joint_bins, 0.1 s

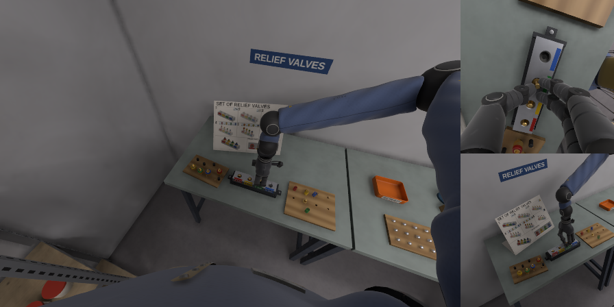R joints 91 28 -117 117 -66 -12 -3, 600 -87 72, 1 0 -100, -100 2 -1, 1, tips 0 -13 176, 15 12 179, -15 9 177. Torso joints 864. Base. Camera 134 4 825, 63 8 -77, 12 -99 0

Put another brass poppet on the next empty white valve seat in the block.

128 128 128 128 128 128 128 0 128 128 128 128 128 128 128 128 128 128 128 128 128
